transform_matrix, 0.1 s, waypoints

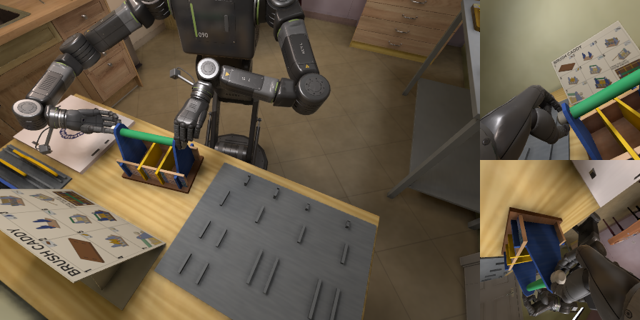R 462 -246 176, 7 100 1, -70 6 -71, 21, tips 15 28 124, 21 64 126, 4 64 125, -12 59 121, -28 61 110. L 476 -8 185, 41 -17 -90, -91 6 -42, 14, tips 15 -25 124, 15 -64 125, 7 -45 63, -10 -43 56, -22 -42 51. Base. Camera 868 255 720, -56 -12 -82, -19 98 -1
right matrix: 0.707 -0.704 0.072 0.462 -0.042 0.059 0.997 -0.246 -0.706 -0.708 0.012 0.176; gripper: 0.021; thumb: 0.015 0.028 0.124; index: 0.021 0.064 0.126; middle: 0.004 0.064 0.125; ring: -0.012 0.059 0.121; little: -0.028 0.061 0.110
left matrix: -0.128 -0.905 0.405 0.476 -0.983 0.062 -0.172 -0.008 0.130 -0.421 -0.898 0.185; gripper: 0.014; thumb: 0.015 -0.025 0.124; index: 0.015 -0.064 0.125; middle: 0.007 -0.045 0.063; ring: -0.010 -0.043 0.056; little: -0.022 -0.042 0.051
base: 0.000 0.000 0.000

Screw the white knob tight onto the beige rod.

right matrix: 0.716 -0.694 0.076 0.463 -0.047 0.061 0.997 -0.246 -0.696 -0.718 0.011 0.175; gripper: 0.006; thumb: 0.017 0.040 0.121; index: 0.020 0.057 0.124; middle: 0.004 0.062 0.124
left matrix: -0.130 -0.903 0.411 0.476 -0.984 0.066 -0.166 -0.009 0.123 -0.426 -0.897 0.185; gripper: 0.001; thumb: 0.016 -0.045 0.119; index: 0.018 -0.043 0.118
base: 0.000 0.001 0.000
